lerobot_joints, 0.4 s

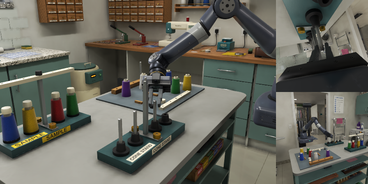R joints -31 60 66 65 70 59, 448 450 943, -40 75 -53, -88 -47 0, 22. Torso joints 522. Base. Camera -32 1207 1274, 56 -77 -31, -81 -59 -1
{"j1.pos": -30.6, "j2.pos": 60.1, "j3.pos": 66.2, "j4.pos": 64.8, "j5.pos": 70.0, "j6.pos": 59.0, "grip.pos": 20, "t1.pos": 522.4, "forward.pos": 0.0, "left.pos": 0.0, "turn_left.pos": 0.0}

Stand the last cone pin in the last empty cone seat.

{"j1.pos": -27.5, "j2.pos": 55.5, "j3.pos": 66.9, "j4.pos": 63.5, "j5.pos": 71.9, "j6.pos": 62.8, "grip.pos": 25, "t1.pos": 522.4, "forward.pos": 0.0, "left.pos": 0.0, "turn_left.pos": 0.0}
